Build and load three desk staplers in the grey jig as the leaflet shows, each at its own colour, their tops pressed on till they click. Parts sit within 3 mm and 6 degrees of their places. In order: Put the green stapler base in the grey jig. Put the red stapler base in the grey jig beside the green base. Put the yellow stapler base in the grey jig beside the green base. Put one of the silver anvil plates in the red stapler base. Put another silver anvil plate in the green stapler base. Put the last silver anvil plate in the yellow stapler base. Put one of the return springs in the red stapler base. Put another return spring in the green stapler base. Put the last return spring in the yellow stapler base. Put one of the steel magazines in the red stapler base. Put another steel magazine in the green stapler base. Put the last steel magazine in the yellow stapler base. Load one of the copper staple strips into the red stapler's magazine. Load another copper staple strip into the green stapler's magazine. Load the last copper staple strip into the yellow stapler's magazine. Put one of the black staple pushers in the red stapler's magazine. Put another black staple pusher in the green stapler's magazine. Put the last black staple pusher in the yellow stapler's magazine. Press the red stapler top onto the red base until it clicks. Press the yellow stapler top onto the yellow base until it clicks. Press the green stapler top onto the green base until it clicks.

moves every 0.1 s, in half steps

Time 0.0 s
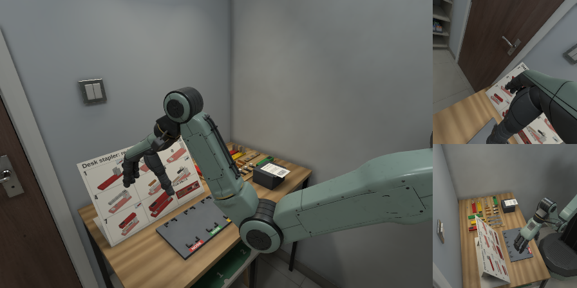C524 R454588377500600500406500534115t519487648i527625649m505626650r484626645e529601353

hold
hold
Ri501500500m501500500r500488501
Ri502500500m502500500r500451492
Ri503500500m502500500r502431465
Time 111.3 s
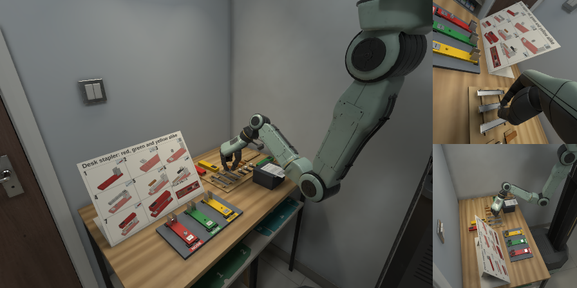C524 R514633474497598518401498490000t519543649i522568650m508553579r487550571e585608402

R457500380498458501500
R455500381496458502500
R455500381496460500500
R457502380497462499500
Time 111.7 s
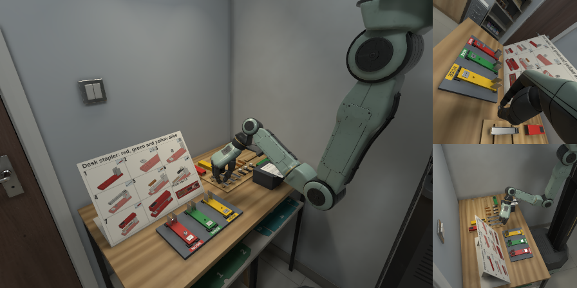C524 R504633448492598516408499460000t519543649i522568650m508553579r487550571e586609395

R457504380498462501500
R456506379498464501500
R456508379498466501500
R458510391498470501500
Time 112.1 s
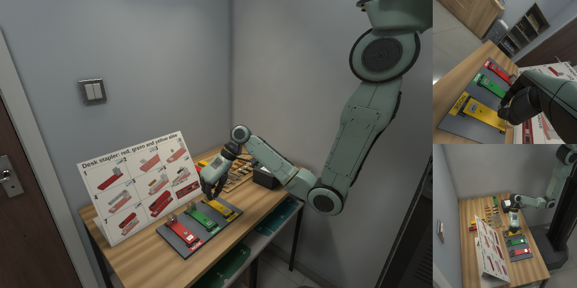C524 R496634425489598514420499440000t519543649i522568650m508553579r487550571e587609390

R465514408496476502500
R474518434496484502500
R486522465
R494520485498498501500
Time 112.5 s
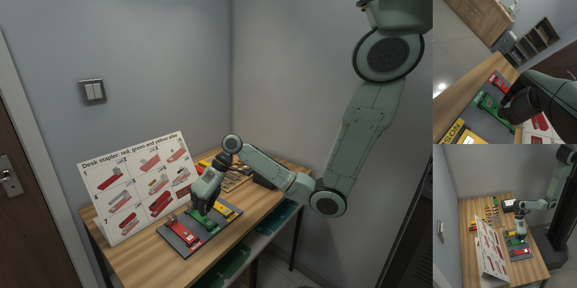C524 R489638407487598511430499428000t519543649i522568650m508553579r487550571e586609389

hold
hold
hold
R500506500
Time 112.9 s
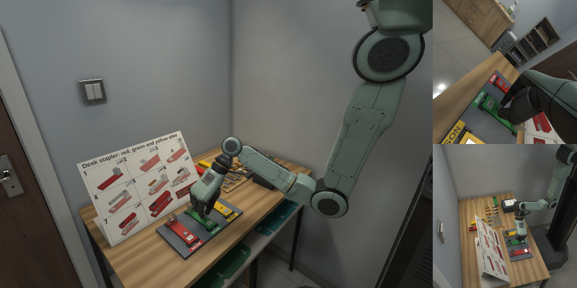C524 R489639406486598511431498428000t519543649i522568650m508553579r487550571e587609388

R500512500
R500512500
R500510500
R500508500
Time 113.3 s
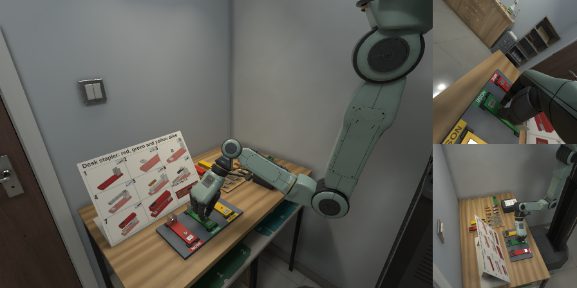C524 R489641406486598511431498428000t519543649i522568650m508553579r487550571e588609388

R500508500
hold
hold
hold
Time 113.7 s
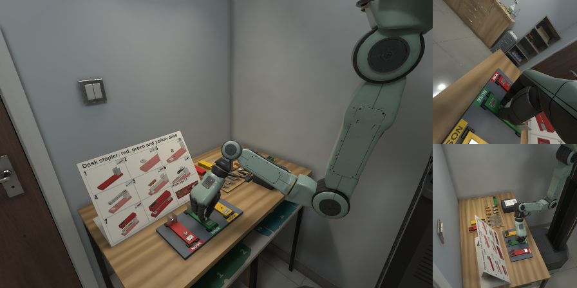C524 R489643406486598511431498428000t519543649i522568650m508553579r487550571e588609388

Rt500503499i500497499
R500502500t499500500i500499500
Rt500499500i500501500
hold
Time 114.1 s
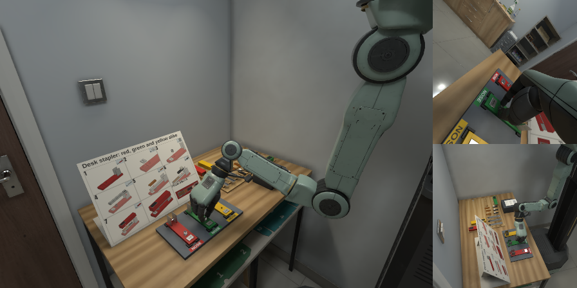C524 R489643406486598511431498428001t518541649i521569651m508553579r487550571e588609388

Rt501499500i500501500
Ri500502500
Rt500495500i499506500m500500501
Rt501495500i499508500m500499504r500499504
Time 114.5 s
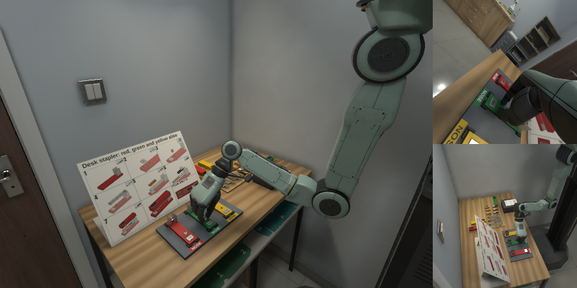C524 R489643406486598511430498428004t519539649i521571650m508553579r487550571e588609388

Rt501497500i499508500m500498505r500499506
R500498500t501501500i500501500m500498505r500499506
R500482500t500498500i500501500m500499504r500499505
R502464504m500500503
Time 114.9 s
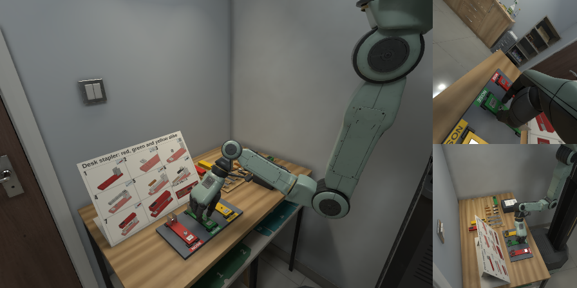C524 R489642406486598511431498428008t519537649i521577650m508551585r487549577e588609388

R509458529500504500500m500501502
R518460560499510498500m500501502
R527468590499520498500
R533478609500526500500m500501502
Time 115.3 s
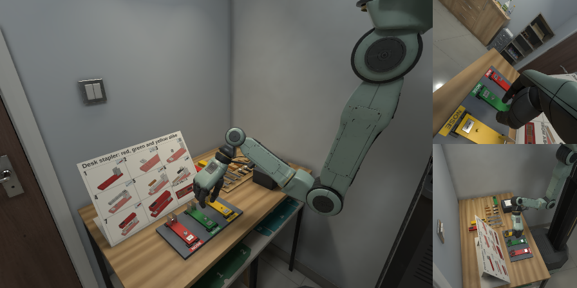C524 R492633418487598511425498434011t519534649i521578650m508551588r487548579e585609391

R537488616500530500500
R536492619502534499500
R536494619502536499500
R536496619502536499500
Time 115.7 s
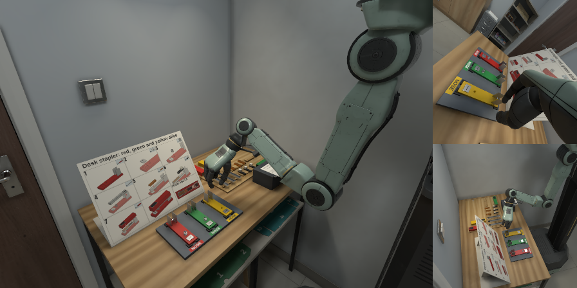C524 R500631444490599514411497454012t519534649i521578650m508552589r487548579e584608396

R536498619502536499500
R536498619502538499500
R535500617501538497500
R535500617502538499500
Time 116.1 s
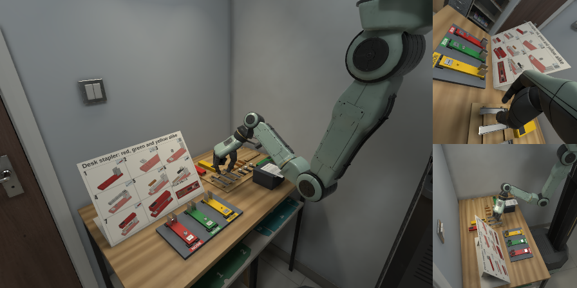C524 R508630470494599515402497480012t519534649i521578650m508552589r487548579e583607405

R535502617502540499500
R536502619504540498500
R534504620504540498500
R534504620502540499500
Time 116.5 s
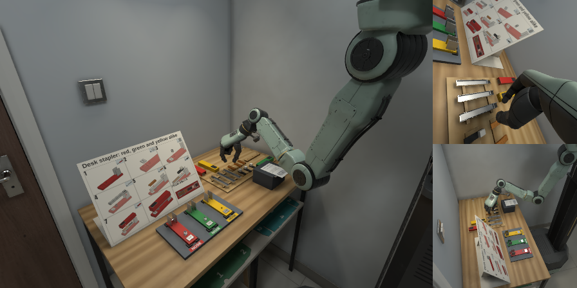C524 R515631492499599517400498506012t519534649i521578650m508552589r487548579e581604415

R536504619502538499500
R536506619503536501500
R534508620503536501500
R534508620504536498500
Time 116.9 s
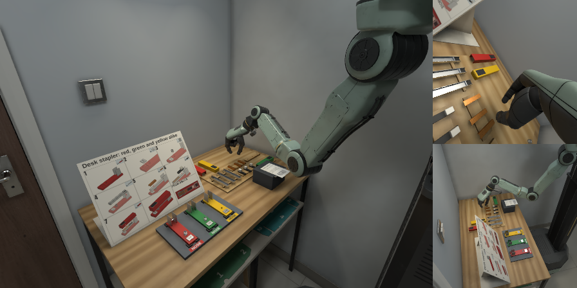C524 R524632522504599515407498536012t519534649i521578650m508552589r487548579e580598428

R534508620504536498500
R536510619503534501500
R534512615503530501500
R533514609504526498500
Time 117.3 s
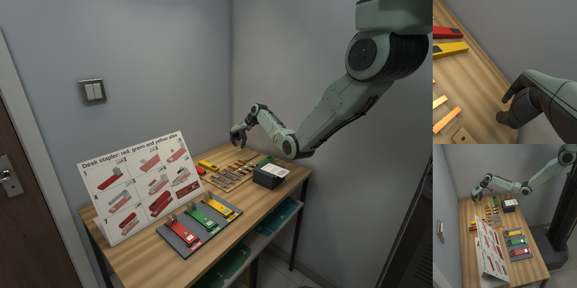C524 R532635547508599514419499558012t519534649i521578650m508552589r487548579e579589444

R528516596504522498500
R525518582504518500500
R517520557503512501500
R508524532503506501500
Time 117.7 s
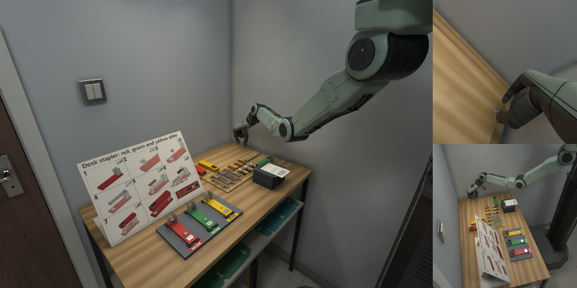C524 R538638565510599513427499569012t519534649i521578650m508552589r487548579e578577457

R502520512
hold
hold
hold
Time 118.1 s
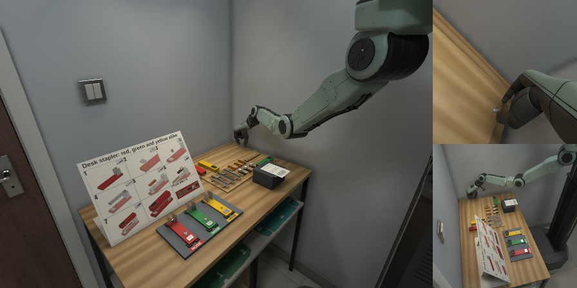C524 R538641566510599514428498569012t519534649i521578650m508552589r487548579e578575458

R500502500
R498512501
R498522501
R500524500
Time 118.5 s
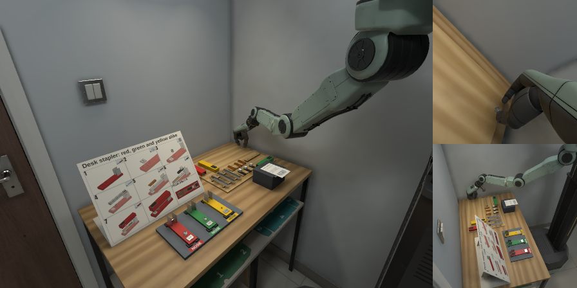C524 R538643567510598514428498569012t519534649i521578650m508552589r487548579e578575459

R500520500
R500514500
R500506500
R500506500
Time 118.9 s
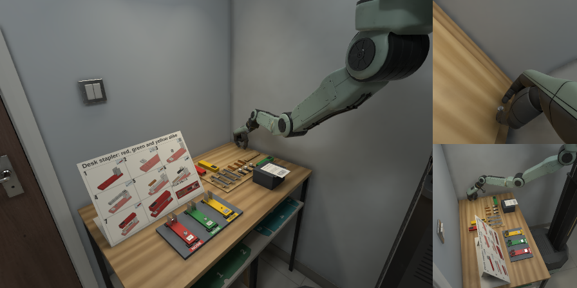C524 R538646567510598514428498569012t519534649i521578650m508552589r487548579e577574459

R500506500t501501500
hold
hold
R500504500t500505500i500496500
R500502500t500506500i500494500
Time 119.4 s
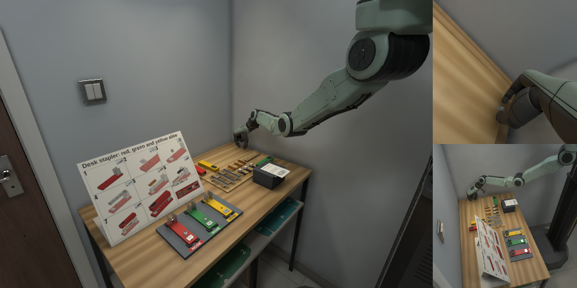C524 R538646567510598514428498569011t519534649i521578650m508552589r487548579e577574459

Rt500507500i500494500
Rt501506500i501494500
Rt501507500i501494500
Rt501507499i501494500
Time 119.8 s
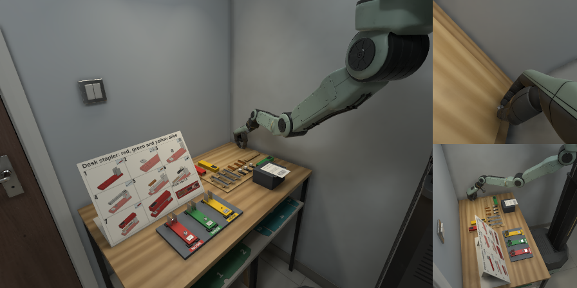C524 R538646567510598514428498569001t519541650i522570651m508552589r487548579e577574459

Rt500503499i500498499
Rt501506498i501494498m500500499r500500499
R499500498t501508497i501493497m500499496r500500496
R499486498t501508498i501493498
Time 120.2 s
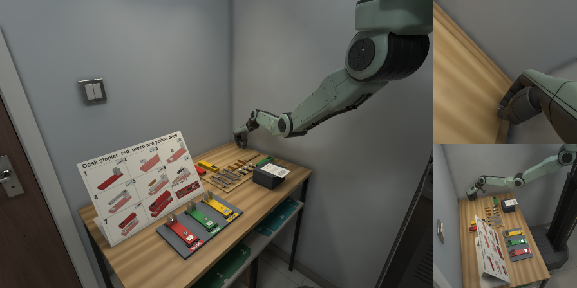C524 R538646567510598514428498569000t519543649i522569650m508552588r487548578e577574459

R498472496m500500496r500500496
R494468476500496500500m500500496r500500497
R490474451499492498500t501505499i501495499r500501497
R485478433500486500500m500501497
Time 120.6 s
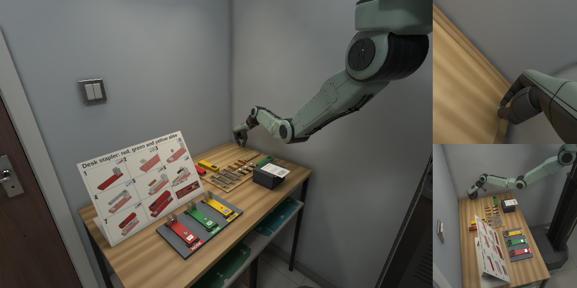C524 R537640561510598514426498567000t519543649i522569651m508552583r487549573e578580453

R480480415500480500500i501494498r500501499
R478486403499474498500t501506498i501493498
R475488393497470499500t501507498
R474490387498466501500i501493498m500500499r500501499
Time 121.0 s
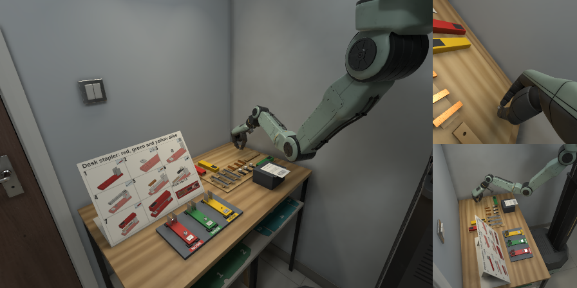C524 R532636541508598517415498552000t519543649i522569651m508553581r487550572e580593438

R472492383498462501500
R472492383497460499500m500500498r500501499
R474492383497460499500
R474496383497458499500
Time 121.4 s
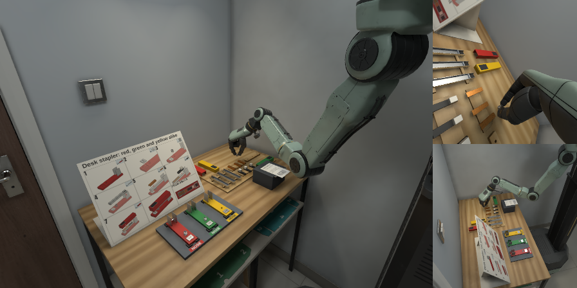C524 R527634519503598519405498530000t519543649i522569651m508553579r487551571e582601424

R473496385497458499500
R473496385496458500500
R473498385496458500500
R473498385498456501500
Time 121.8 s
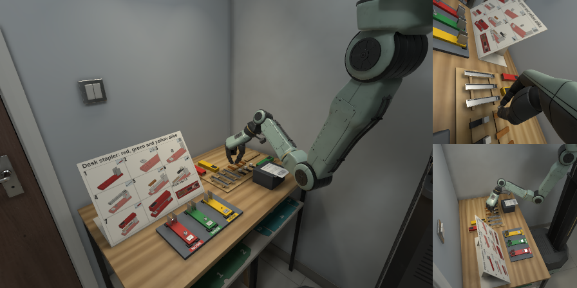C524 R520633491497598518400498495000t519543649i522569651m508553579r487551571e584605412

R473498385498458501500
R473500385497458499500
R472502383497458499500
R472502383497460499500
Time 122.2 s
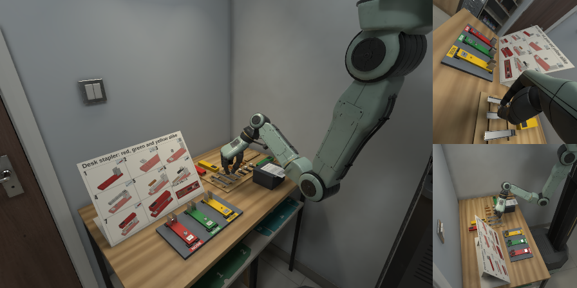C524 R515633466492598517406499465000t519543649i522569651m508553579r487551571e585608402

R474502383497462499500
R474504383498462501500
R472508383496464502500
R473510385496466500500
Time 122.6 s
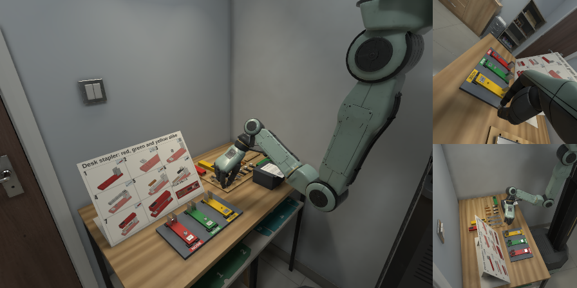C524 R509634440488598514420499440000t519543649i522569651m508553579r487551571e588609393

R476514399497472499500
R479516423498480501500
R488520452498488501500
R495522478
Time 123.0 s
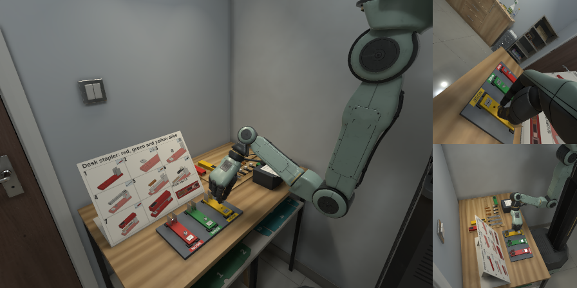C524 R505637423487598512430499429000t519543649i522569651m508553579r487551571e590610388

R498516492t501506499i501494498
Rt501505499i501495498m500500501r500499500
Rm500500502r500499501
hold
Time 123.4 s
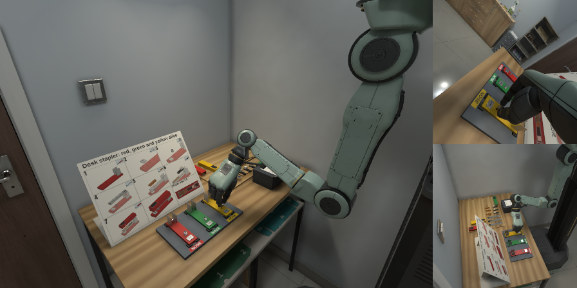C524 R504639422486598511430499428000t519542649i522568650m508553580r487550571e591610388

Rm500500502r500500502
R500506500
R500510500
R500510500
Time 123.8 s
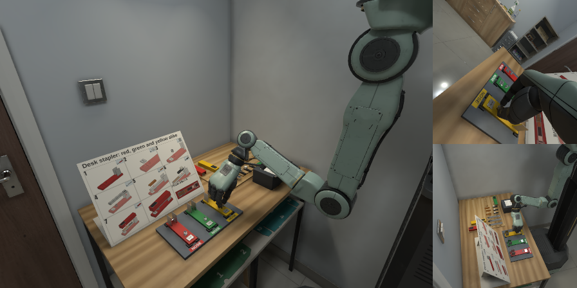C524 R504640422486598511430498428000t519542649i522569650m508553582r487550573e591610387

R498508501
R498508501
R500508500
hold
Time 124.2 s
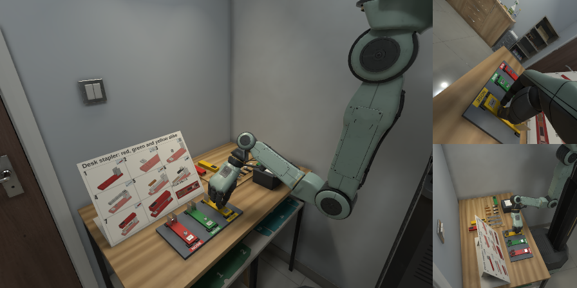C524 R504642422486598511430498428000t519542649i522569650m508553582r487550573e592610387

hold
hold
R500502500t500503499i500497499
Rt500501500i500499500
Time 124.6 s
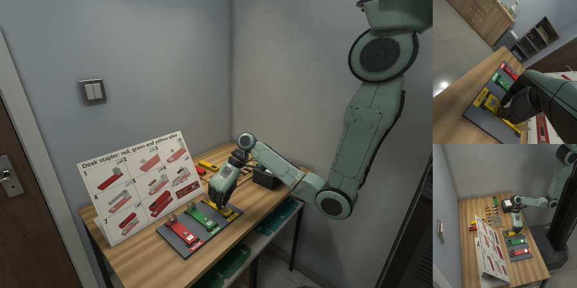C524 R504642422486598511430498428000t519542649i522569650m508553582r487550573e592610387

Rt500499500i500501500
hold
Rt500499500i500501500
Rt500498500i500501500
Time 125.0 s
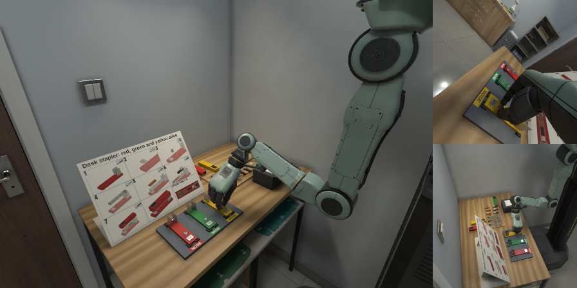C524 R504643422486598511430498428001t519541649i522570650m508553582r487550573e592610387

Rt500495500i499505500
Rt501495499i499508499m500500503r500499503
Ri499505499m500499504r500499505
Rt501501500i500499500m499500506r500499505
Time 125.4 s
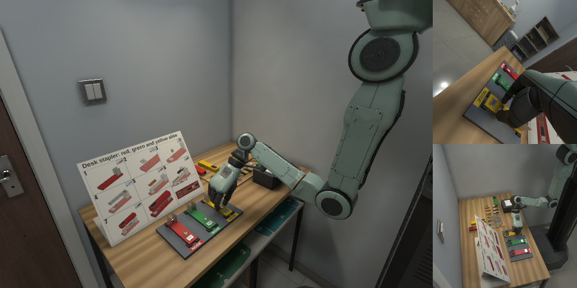C524 R504643422486598511430498428009t520536649i521576650m508553585r487549576e592610387

R500484500t500499500i500501501m499499504
R501466502t500497500i500503500m500500503r500500502
R500458525i499504500r500500501
R502462555497500499500i499502500
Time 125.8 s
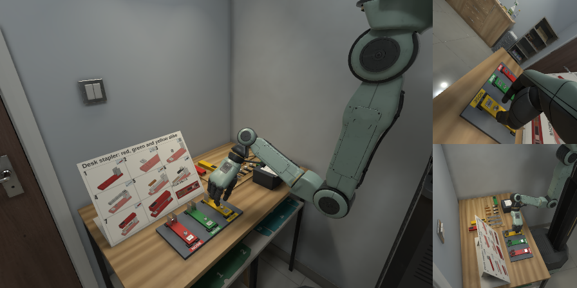C524 R504637424486598511430498428012t520534649i521578650m508552589r487549579e590609389

R502472585496502497500
R503482607495502496500
R506490617495502496500
R510496617497504495500
